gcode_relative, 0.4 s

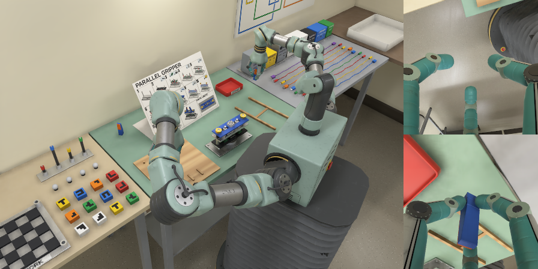R 480 -596 104, 0 0 -100, -99 -11 0, 16, tips 0 -15 145, 14 7 146, -15 7 146. L 353 320 299, 0 0 -100, 0 -100 0, 50, tips 0 33 147, 29 -16 147, -29 -17 146. Base. Camera -138 915 1130, 39 -62 -67, -83 -55 3

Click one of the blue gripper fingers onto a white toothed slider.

T1 G91 G1 X-27.2 Y107.8 Z32.1 A-0.2 B0.1 C-5.9 S1.1
T2 G91 G1 X-0.3 Y0.3 Z0.0 A0.0 B0.0 C0.0 S50.5
